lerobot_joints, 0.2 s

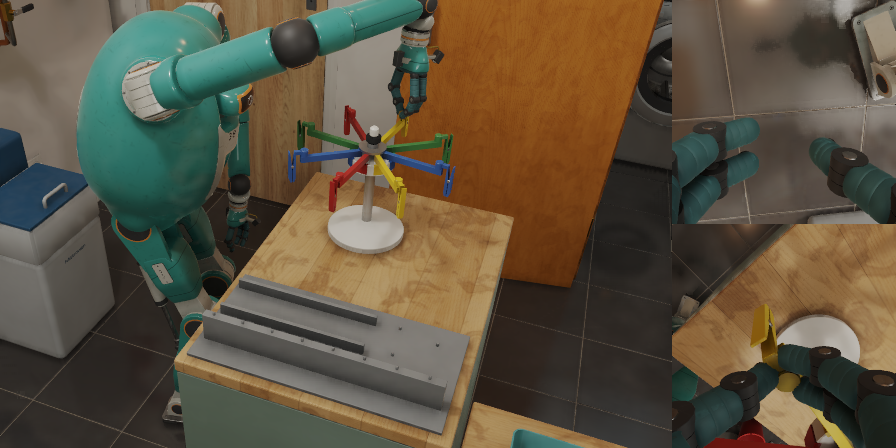R joints 125 39 -94 56 -66 102 -87, 556 -122 1138, -5 -14 -99, 62 -78 8, 2, tips 0 -11 144, 12 4 145, -12 12 146. L joints 17 39 -89 57 -148 18 -48, 67 331 372, -7 -6 -100, -36 -93 9, 30, tips 0 24 146, 12 -23 147, -12 -23 147. Torso joints 470. Base. Camera 483 -1542 1829, -4 81 -58, 100 8 5
{"right_j1.pos": 124.6, "right_j2.pos": 38.7, "right_j3.pos": -93.7, "right_j4.pos": 56.2, "right_j5.pos": -65.5, "right_j6.pos": 102.3, "right_j7.pos": -86.5, "right_grip.pos": 2, "right_thumb_x.pos": 0.0, "right_thumb_y.pos": -11.2, "right_thumb_z.pos": 143.9, "right_index_x.pos": 11.5, "right_index_y.pos": 4.0, "right_index_z.pos": 144.9, "right_middle_x.pos": -11.5, "right_middle_y.pos": 12.1, "right_middle_z.pos": 146.0, "left_j1.pos": 17.2, "left_j2.pos": 38.7, "left_j3.pos": -88.9, "left_j4.pos": 57.4, "left_j5.pos": -147.8, "left_j6.pos": 17.7, "left_j7.pos": -47.6, "left_grip.pos": 24, "left_thumb_x.pos": 0.0, "left_thumb_y.pos": 24.0, "left_thumb_z.pos": 145.8, "left_index_x.pos": 11.5, "left_index_y.pos": -22.7, "left_index_z.pos": 146.7, "left_middle_x.pos": -11.5, "left_middle_y.pos": -22.7, "left_middle_z.pos": 146.7, "t1.pos": 469.5, "forward.pos": 0.0, "left.pos": 0.0, "turn_left.pos": 0.0}

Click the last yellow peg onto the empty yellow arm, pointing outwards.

{"right_j1.pos": 124.3, "right_j2.pos": 38.9, "right_j3.pos": -93.8, "right_j4.pos": 56.7, "right_j5.pos": -65.6, "right_j6.pos": 102.0, "right_j7.pos": -86.4, "right_grip.pos": 0, "right_thumb_x.pos": 0.0, "right_thumb_y.pos": 15.4, "right_thumb_z.pos": 128.4, "right_index_x.pos": 11.5, "right_index_y.pos": -14.9, "right_index_z.pos": 134.7, "right_middle_x.pos": -11.5, "right_middle_y.pos": -15.9, "right_middle_z.pos": 130.0, "left_j1.pos": 17.2, "left_j2.pos": 38.7, "left_j3.pos": -88.9, "left_j4.pos": 57.5, "left_j5.pos": -147.9, "left_j6.pos": 17.8, "left_j7.pos": -47.5, "left_grip.pos": 24, "left_thumb_x.pos": 0.0, "left_thumb_y.pos": 24.0, "left_thumb_z.pos": 145.8, "left_index_x.pos": 11.5, "left_index_y.pos": -22.6, "left_index_z.pos": 147.0, "left_middle_x.pos": -11.5, "left_middle_y.pos": -22.6, "left_middle_z.pos": 147.0, "t1.pos": 469.4, "forward.pos": 0.0, "left.pos": -0.2, "turn_left.pos": 0.0}
